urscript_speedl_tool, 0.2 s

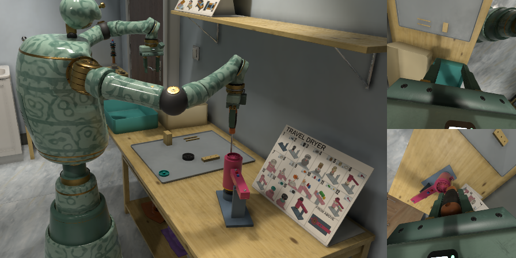R 162 475 1246, 0 100 0, 19 0 98, 33. L -198 402 1759, 0 100 -1, -89 0 -46, 50. Base. Camera 792, 1 38 93, 100 -3 0

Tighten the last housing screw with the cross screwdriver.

speedl(in_tool([-0.004, -0.006, 0.002, -0.03, 0.01, -2.17]), a=5) # right
rq_move(202) # right
speedl(in_tool([0.000, 0.000, 0.000, 0.00, 0.00, 0.00]), a=5) # left
rq_move(138) # left
set_base([0.000, 0.000, 0.00])
